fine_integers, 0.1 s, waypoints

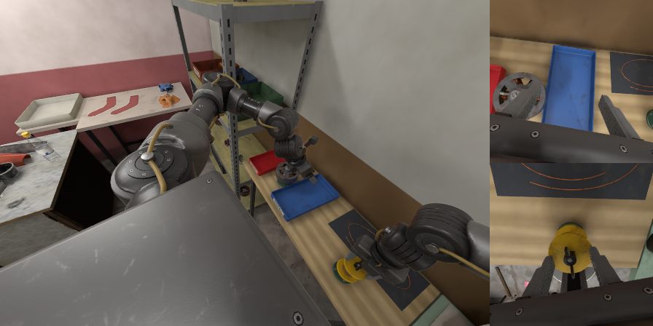R 456 -39 938, 0 0 -100, 12 -99 0, 55. L 545 284 1019, 57 -16 -81, -27 -96 0, 89. Base. Camera 94 67 1533, 38 57 -73, 83 -55 0
45635,-3886,93781,-31336,-1829,-28,5549,54512,28352,101851,28857,-3993,9369,8870,0,0,0

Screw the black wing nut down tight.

45565,-2807,94737,-31322,-2034,-21,5549,54512,28265,101867,28857,-3993,9369,8870,-1,0,2
